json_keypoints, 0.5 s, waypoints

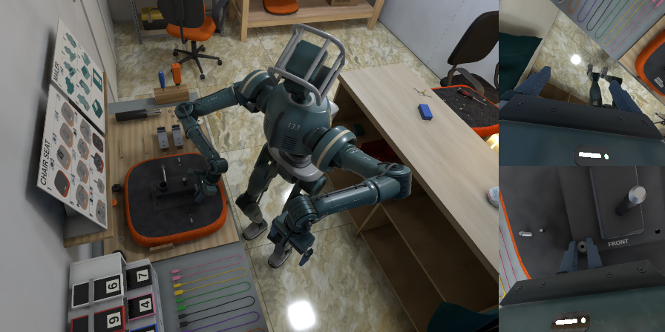R 461 -101 103, 40 -18 -90, -42 -91 0, 18. L 449 366 385, 0 0 -100, 0 -100 0, 110. Base. Camera 850 553 1277, -45 -43 -78, -75 66 7
{"right": {"points": [412.4, -79.4, 210.9, 468.5, -84.2, 103.2, 452.7, -118.4, 103.2]}, "left": {"points": [448.7, 366.3, 505.3, 448.7, 301.4, 385.3, 448.9, 431.4, 385.4]}, "base": [0.0, 0.0, 0.000]}

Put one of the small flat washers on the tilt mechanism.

{"right": {"points": [413.0, -79.6, 221.2, 471.6, -77.2, 113.3, 449.5, -125.1, 113.1]}, "left": {"points": [448.9, 366.3, 505.3, 448.9, 301.4, 385.2, 449.0, 431.4, 385.3]}, "base": [0.0, 0.1, 0.000]}
